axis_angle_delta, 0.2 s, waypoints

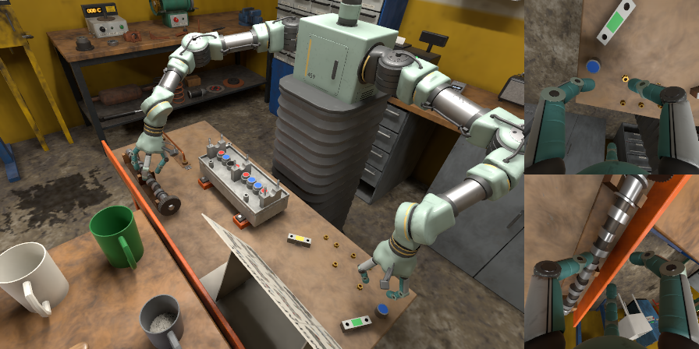R 686 -228 110, 34 0 -94, 94 0 34, 61, tips 0 -39 146, 33 19 146, -34 19 147. L 376 526 101, -1 -1 -100, 71 -70 0, 106, tips 0 35 146, 31 -18 146, -97 -56 127. Base. Camera 885 609 780, -50 -57 -65, -77 63 5

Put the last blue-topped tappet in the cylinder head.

right position: 0.0 0.0 0.0; rotation: 0.66 0.29 -0.69 0.8; gripper: 6.1; thumb: 0.0 0.0 -0.1; index: 0.0 0.0 0.0; middle: 0.0 0.1 0.0
left position: -0.4 3.9 -2.4; rotation: 0.07 0.01 -1.00 6.9; gripper: 10.8; thumb: 0.0 0.1 0.0; index: 0.0 -0.1 0.0; middle: 0.0 0.0 0.0
base: 0.0 0.0 0.0
